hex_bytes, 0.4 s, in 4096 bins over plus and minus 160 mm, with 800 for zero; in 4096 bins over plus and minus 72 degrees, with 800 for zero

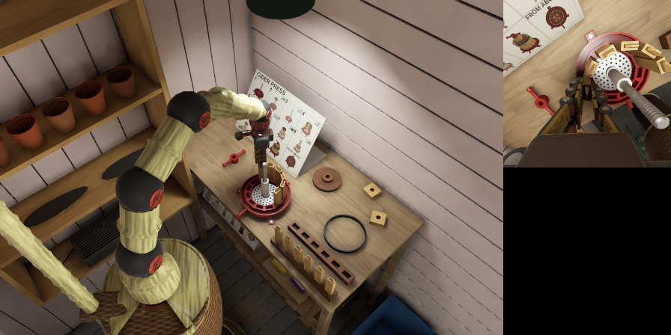R -24 1279 1017, 0 100 -1, 17 -1 -98, 13. Base. Camera 1442, -4 79 61, 100 5 0

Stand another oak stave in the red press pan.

7FE7FE874800800800FFD800800800
